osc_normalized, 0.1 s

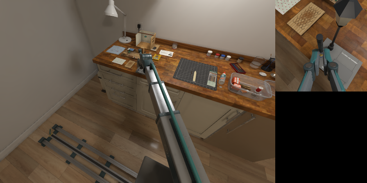R 763 532 78, 52 46 -72, 67 -74 2, 6. Camera 25 203 665, 59 27 -76, 42 -91 0

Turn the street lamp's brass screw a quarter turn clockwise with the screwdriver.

[-0.005, 0.007, 0.000, 0.005, 0.003, -0.109, 1.00]
